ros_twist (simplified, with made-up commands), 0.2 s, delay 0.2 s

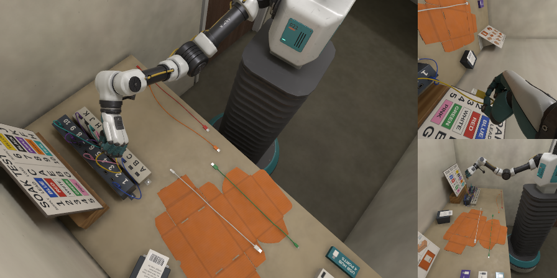R 730 -289 1147, 74 -15 -66, 20 98 0, 0, tips 18 38 106, 19 52 108, 6 44 67, -10 42 60, -21 40 54. Base. Camera 876 83 2041, -39 -14 -91, -55 83 11

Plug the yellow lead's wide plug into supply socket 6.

twist: {linear: {x: -0.023, y: -0.101, z: -0.176}, angular: {x: -0.01, y: -0.10, z: -0.01}}
gripper: {position: 0.000}
thumb: {thumb_x: 0.000, thumb_y: 0.000, thumb_z: 0.000}
index: {index_x: 0.000, index_y: 0.000, index_z: 0.000}
middle: {middle_x: 0.000, middle_y: 0.000, middle_z: 0.000}
ring: {ring_x: 0.000, ring_y: 0.000, ring_z: 0.000}
little: {little_x: 0.000, little_y: 0.000, little_z: 0.000}
cmd_vel: {linear: {x: 0.000, y: 0.000}, angular: {z: 0.00}}
